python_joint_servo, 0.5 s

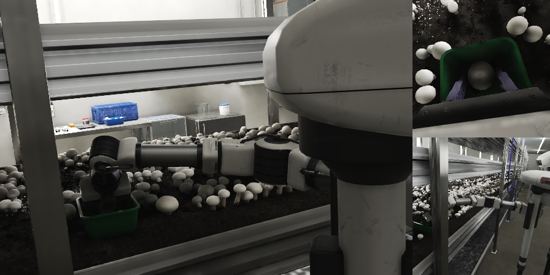R joints -60 98 -90 50 -122 82 71, 406 765 1037, 49 41 -77, 65 -76 0, 61. Torso joints 644. Camera -483 156 1380, 93 34 -16, 33 -94 -8
arm.servo_j([-1.042, 1.706, -1.566, 0.881, -2.123, 1.426, 1.242])
arm.gripper.move(0.061)
torso.move(0.644)

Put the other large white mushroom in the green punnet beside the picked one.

arm.servo_j([-1.031, 1.737, -1.559, 0.912, -2.121, 1.449, 1.250])
arm.gripper.move(0.065)
